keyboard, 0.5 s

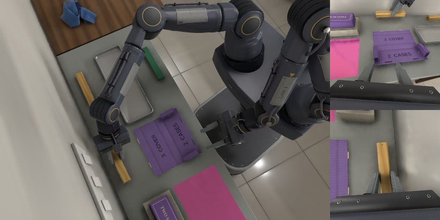R -173 973 191, 4 89 -46, -87 -20 -46, 27. L 146 948 254, -74 64 -20, -27 0 96, 52. Base. Camera 1021, 0 93 36, 100 0 0

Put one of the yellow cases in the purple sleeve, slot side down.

R> d65 r36 w31 i3 l2 x6
